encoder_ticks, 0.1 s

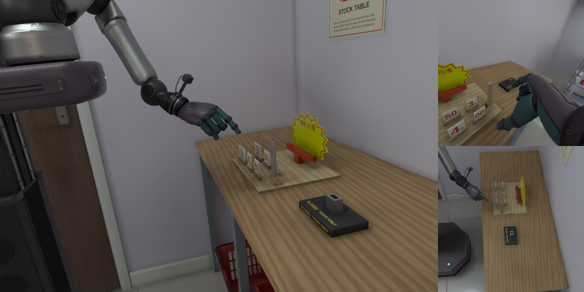R joints -76 76 -32 123 85 -29 52, 443 83 936, 57 -1 -82, 43 -85 30, 60, tips 15 -4 124, 16 97 125, 6 43 74, -10 40 67, -21 39 59. Torso joints 853. Camera 277 -696 1141, 17 94 -29, 97 -21 -10
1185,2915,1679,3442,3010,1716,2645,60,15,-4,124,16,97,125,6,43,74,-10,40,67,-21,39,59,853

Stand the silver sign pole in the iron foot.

1307,2926,1700,3330,3154,1737,2516,44,15,8,124,16,84,125,6,43,74,-10,40,66,-21,39,59,853
